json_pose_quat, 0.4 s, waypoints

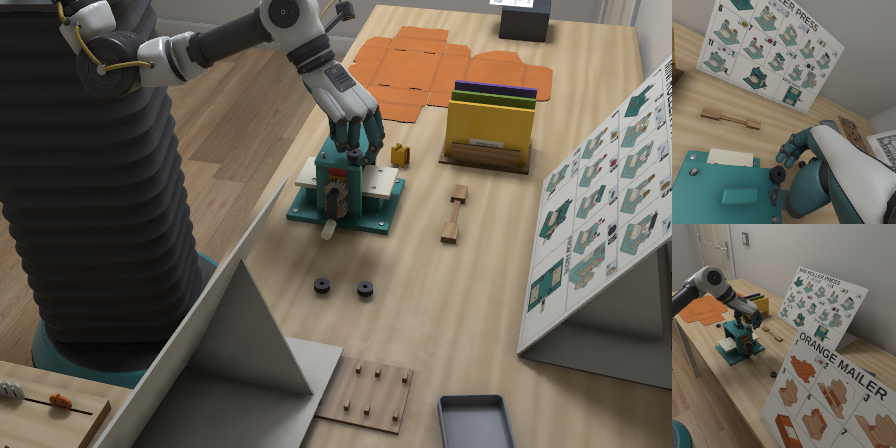R 540 -412 139, 0 1 -100, 76 -65 -1, 31, tips 15 24 124, 24 69 125, 7 70 125, -10 40 64, -22 40 59. Base. Camera 521 -1348 720, -1 79 -61, 100 0 -1
{"arm": {"position": [0.540, -0.412, 0.139], "rotation": [0.005, -0.909, -0.417, -0.005], "gripper": 0.031, "thumb": [0.015, 0.024, 0.124], "index": [0.024, 0.069, 0.125], "middle": [0.007, 0.070, 0.125], "ring": [-0.010, 0.040, 0.064], "little": [-0.022, 0.040, 0.059]}, "base": [0.000, 0.000, 0.000]}

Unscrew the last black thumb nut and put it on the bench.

{"arm": {"position": [0.541, -0.411, 0.138], "rotation": [0.002, -1.000, 0.023, 0.001], "gripper": 0.023, "thumb": [0.015, 0.028, 0.124], "index": [0.024, 0.065, 0.125], "middle": [0.007, 0.066, 0.125], "ring": [-0.010, 0.040, 0.065], "little": [-0.021, 0.040, 0.059]}}
